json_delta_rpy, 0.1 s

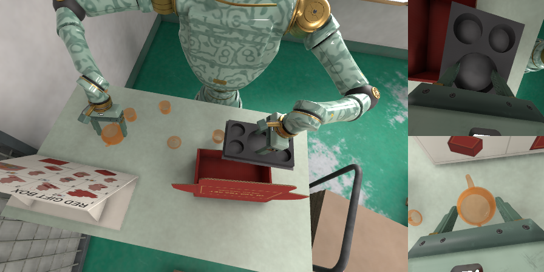R 495 -352 78, 33 7 -94, 18 -98 -1, 86. L 431 185 137, 3 -34 -94, -100 -9 0, 72. Base. Camera 754 41 771, -43 -7 -90, -22 97 4

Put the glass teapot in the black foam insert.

{"right": {"grip": 0.69}, "left": {"position": {"x": 19.6, "y": -15.1, "z": 0.0}, "rotation": {"roll": -0.2, "pitch": 0.1, "yaw": 1.0}, "grip": 0.75}}
